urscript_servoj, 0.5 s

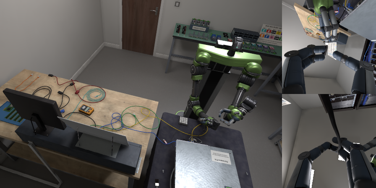R joints -28 16 97 -118 -86 24, 609 -137 1125, 57 -30 77, 21 95 22, 2, tips 0 -6 143, 12 17 146, -12 9 145. L joints -15 45 118 16 -105 -105, 601 -57 1178, 17 -86 -48, 93 31 -22, 17, tips 0 17 130, 12 -16 131, -12 -17 130. Torso joints 479. Base. Camera 1466 -523 2107, -70 -11 -70, -24 97 8
servoj([-0.4835, 0.2740, 1.6989, -2.0519, -1.5094, 0.4130]) # right
rq_move(252) # right
set_thumb([0.000, -0.006, 0.143]) # right
set_index([0.012, 0.017, 0.146]) # right
set_middle([-0.012, 0.009, 0.145]) # right
servoj([-0.2550, 0.7930, 2.0588, 0.2765, -1.8274, -1.8259]) # left
rq_move(221) # left
set_thumb([0.000, 0.017, 0.130]) # left
set_index([0.012, -0.016, 0.131]) # left
set_middle([-0.012, -0.017, 0.130]) # left
set_torso([0.479])
set_base([0.000, 0.000, 0.0000])

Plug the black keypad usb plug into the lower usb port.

servoj([-0.4345, 0.0629, 2.1068, -1.1712, -1.3541, 0.0403]) # right
rq_move(255) # right
set_thumb([0.000, 0.008, 0.135]) # right
set_index([0.012, 0.016, 0.146]) # right
set_middle([-0.012, -0.009, 0.137]) # right
servoj([-0.3305, 0.9095, 1.5379, 0.1591, -1.8919, -1.6524]) # left
rq_move(255) # left
set_thumb([0.000, 0.008, 0.130]) # left
set_index([0.012, -0.007, 0.131]) # left
set_middle([-0.012, -0.007, 0.130]) # left
set_base([0.000, 0.000, 0.0002])
